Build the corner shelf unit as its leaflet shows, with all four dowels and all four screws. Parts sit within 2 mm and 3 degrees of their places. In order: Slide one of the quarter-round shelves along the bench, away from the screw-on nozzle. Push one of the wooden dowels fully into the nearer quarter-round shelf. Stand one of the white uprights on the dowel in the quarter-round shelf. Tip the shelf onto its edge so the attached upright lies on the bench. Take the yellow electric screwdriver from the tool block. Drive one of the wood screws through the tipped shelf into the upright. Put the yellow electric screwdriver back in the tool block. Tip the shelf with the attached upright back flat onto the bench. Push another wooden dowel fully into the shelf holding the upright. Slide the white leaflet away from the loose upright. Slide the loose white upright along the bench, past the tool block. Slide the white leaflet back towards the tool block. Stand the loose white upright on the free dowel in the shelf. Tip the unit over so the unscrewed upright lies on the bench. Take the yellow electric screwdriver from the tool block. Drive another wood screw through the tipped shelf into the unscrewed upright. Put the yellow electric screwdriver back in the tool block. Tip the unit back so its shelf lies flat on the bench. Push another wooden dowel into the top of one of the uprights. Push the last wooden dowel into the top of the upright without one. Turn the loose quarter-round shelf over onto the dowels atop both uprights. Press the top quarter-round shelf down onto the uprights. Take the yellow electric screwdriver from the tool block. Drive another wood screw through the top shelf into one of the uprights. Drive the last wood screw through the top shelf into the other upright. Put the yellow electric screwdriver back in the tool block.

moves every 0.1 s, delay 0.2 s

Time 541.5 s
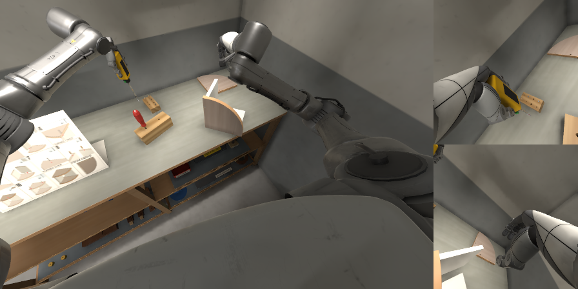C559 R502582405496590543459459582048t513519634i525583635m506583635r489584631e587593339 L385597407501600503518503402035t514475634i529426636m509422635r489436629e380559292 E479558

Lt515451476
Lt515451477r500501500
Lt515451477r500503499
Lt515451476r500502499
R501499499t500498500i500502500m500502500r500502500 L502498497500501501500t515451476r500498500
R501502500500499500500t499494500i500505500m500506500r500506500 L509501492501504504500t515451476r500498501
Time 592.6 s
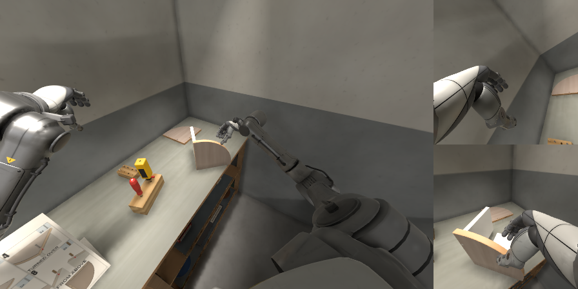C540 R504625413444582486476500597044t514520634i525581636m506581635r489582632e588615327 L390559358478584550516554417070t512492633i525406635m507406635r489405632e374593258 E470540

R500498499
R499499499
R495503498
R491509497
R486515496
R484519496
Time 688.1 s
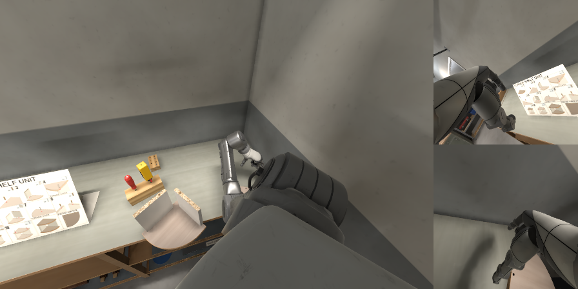C543 R553675397502600503597499476073t509490633i516612634m507547581r489544572e519643316 L334588273458590514568541439042t512489631i516409632m507453580r489456571e381610184 E447542

hold
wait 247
R495494505501495501500
R489489510503491501500e502500501
R483484515504487501500
R480481518505483501500
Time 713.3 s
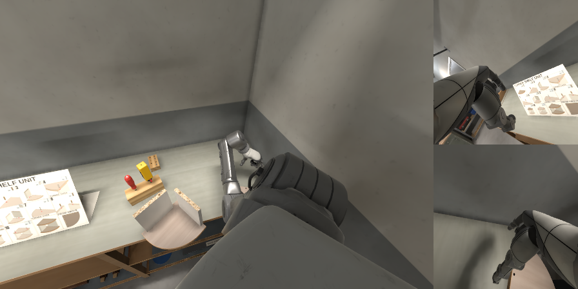C543 R551673400501600505598500483073t509490633i516612634m507547581r489544572e519643316 L334588273458590514568541439042t512489631i516409632m507453580r489456571e381610184 E447542

R478478520505482501500
R478479519505482502500
R478479520506482502500
R479479520506482502500
R479479520506482502500
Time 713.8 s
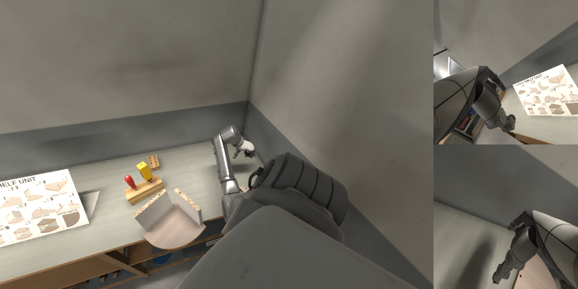C543 R539662411496599513599502515073t509490633i516612634m507547581r489544572e519642318 L334588273458590514568541439042t512489631i516409632m507453580r489456571e381610184 E447542

R479479519506482502500
R478479519506482501500
R478479517506482501500e504497507
R476480514506482501500e505498506
R476481511505482500500
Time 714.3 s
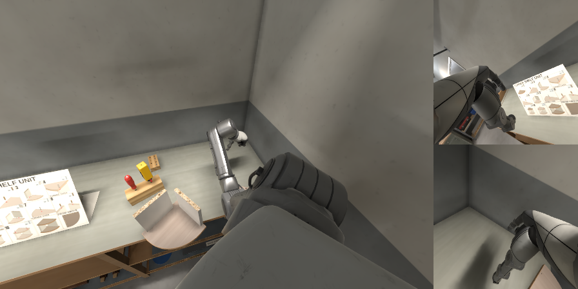C543 R528653421489597520590501544073t509490633i516612634m507547581r489544572e519641320 L334588273458590514568541439042t512489631i516409632m507453580r489456571e381610184 E447542

R475480509505482500500
R473481506506482499500
R472482502506482499500
R471483499506482498500
R471482498506483498500
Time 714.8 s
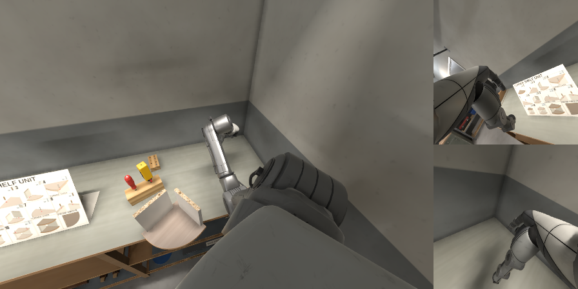C543 R513643426483596524570495571073t509490633i516612634m507547581r489544572e521640322 L334588273458590514568541439042t512489631i516409632m507453580r489456571e381610184 E447542

R470483497505482498500
R470483497505482498500
R470483497506482498500e505499503
R470483497506482498500e506498505
R471483497505482498500
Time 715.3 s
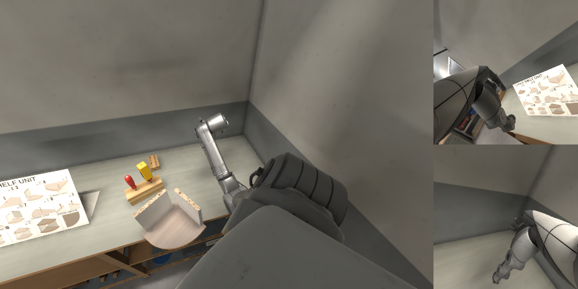C543 R497634426479594527543484589073t509490633i516612634m507547581r489544572e522641322 L334588273458590514568541439042t512489631i516409632m507453580r489456571e381610184 E447542

R471483496505482498500
R471484494506483498500
R472486491506483498500
R472487488505482498500
R473488485505482498500
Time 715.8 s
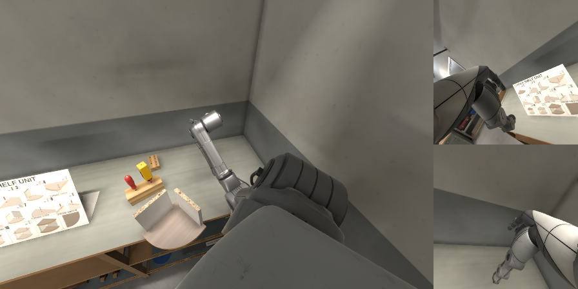C543 R480626424475592529512473596073t509490633i516612634m507547581r489544572e524640324 L334588273458590514568541439042t512489631i516409632m507453580r489456571e381610184 E447542

R473490483506482498500
R473491480506482498500
R474492477506482497500
R475493475506482497500e512500501
R475494474505483498500
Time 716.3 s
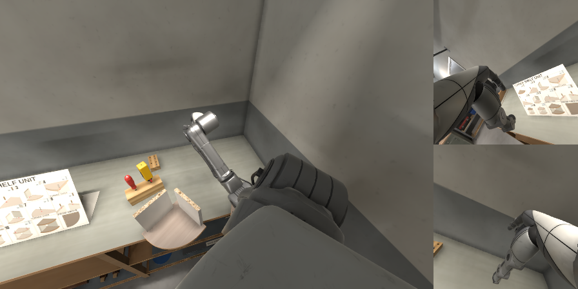C543 R465620415470591530479463591073t509490633i516612634m507547581r489544572e528640325 L334588273458590514568541439042t512489631i516409632m507453580r489456571e381610184 E447542

R475494474505483498500
R476495474506482498500
R475495473506482497500
R475494473505482497500
R475493474505482498500
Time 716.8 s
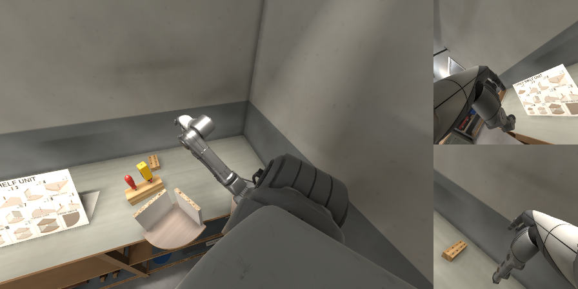C543 R450618400465589529447456572073t509490633i516612634m507547581r489544572e534639325 L334588273458590514568541439042t512489631i516409632m507453580r489456571e381610185 E447542

R476494475505483498500
R480495479505486498500
R485496484504489499500
R492497491502493500500
R498498496500497500500
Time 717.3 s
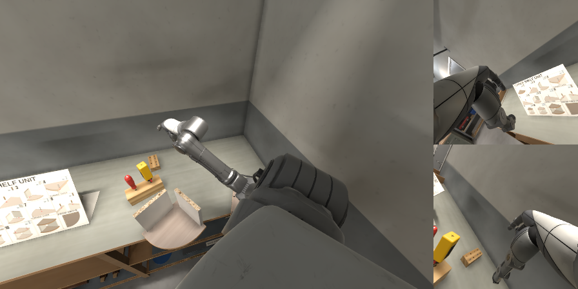C543 R438615389462588528428453550073t509490633i516612634m507547581r489544572e535637330 L334588273458590514568541439042t512489631i516409632m507453580r489456571e381610185 E447542

hold
hold
hold
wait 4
B500502497
B498507489
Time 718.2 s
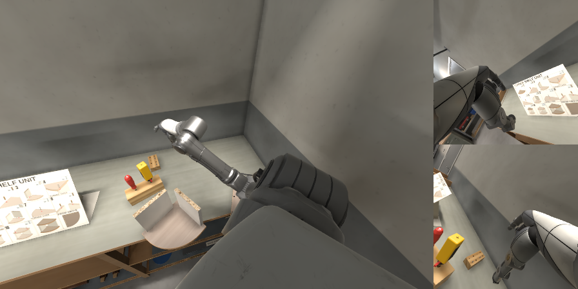C543 R437615388461588527426453549073t509490633i516612634m507547581r489544572e536637330 L334588273458590514568541439042t512489631i516409632m507453580r489456571e381610185 E447542

B496515477
B495523465
B494531454
B492537444
B491543435
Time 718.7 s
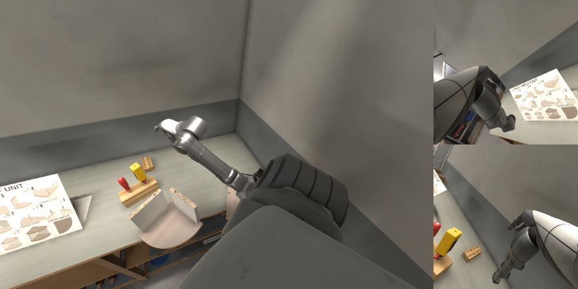C543 R437615387461588526426453549073t509490633i516612634m507547581r489544572e534636331 L334587273458590514568541439042t512489631i516409632m507453580r489456571e382610183 E447542

B491547429
B491550424
B491551423
B491552422
B492550424
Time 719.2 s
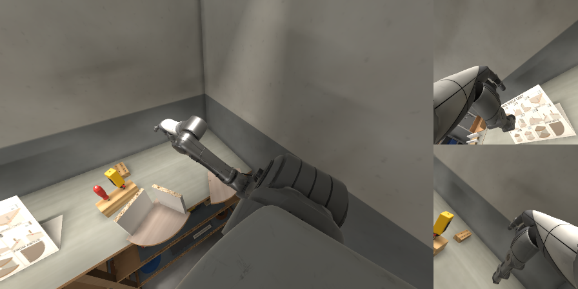C543 R437615388461588527426453549073t509490633i516612634m507547581r489544572e533637334 L334587273458590514568541439042t512489631i516409632m507453580r489456571e383610183 E447542

B492548427
B492544433
B492539441
B493532450
B494526460
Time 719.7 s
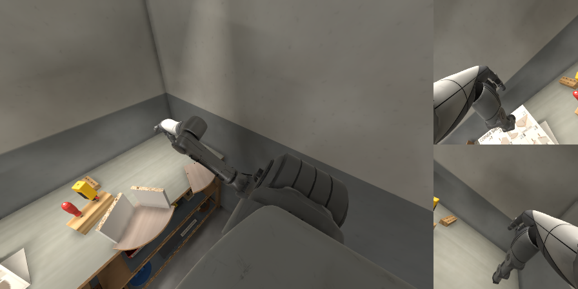C542 R437615388461588527426453548073t509490633i516612634m507547581r489544572e536637331 L334588274459590514568541439042t512489631i516409632m507453580r489456571e382610185 E447542

B496518472
B498510484
hold
hold
R502500501
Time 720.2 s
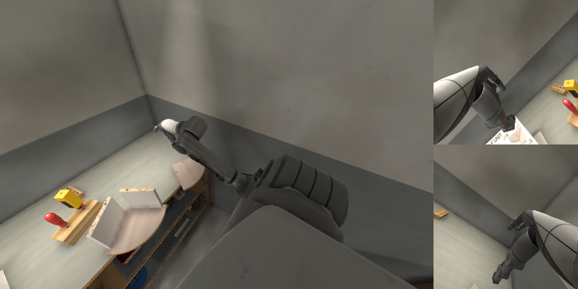C542 R437615388461588527426453548073t509490633i516612634m507547581r489544572e536637331 L334588274459590514568541439042t512489631i516409632m507453580r489456571e382610185 E447542

hold
hold
hold
hold
hold
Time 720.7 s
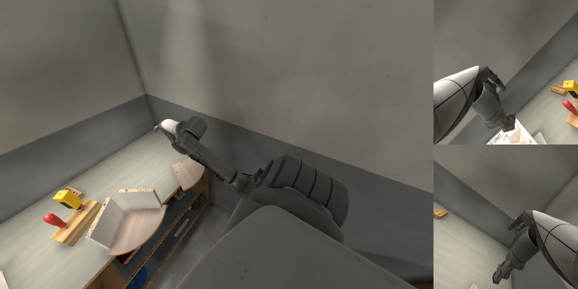C543 R437615388461588527426453549073t509490633i516612634m507547581r489544572e536637330 L334587273458590514568541439042t512489631i516409632m507453580r489456571e381610185 E447542

hold
hold
hold
hold
hold
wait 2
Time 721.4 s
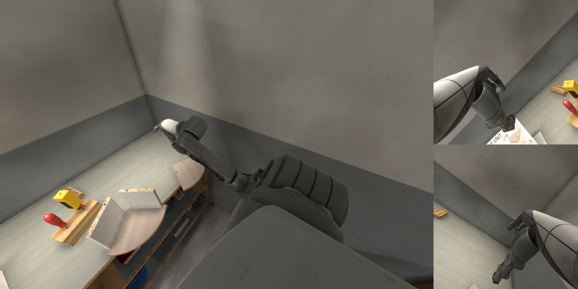C543 R437615388461588527426453549073t509490633i516612634m507547581r489544572e536637330 L334588273458590514568541439042t512489631i516409632m507453580r489456571e381610185 E447542

hold
E501501
E515505
E543513
E578524
E608533
E625538
E627538
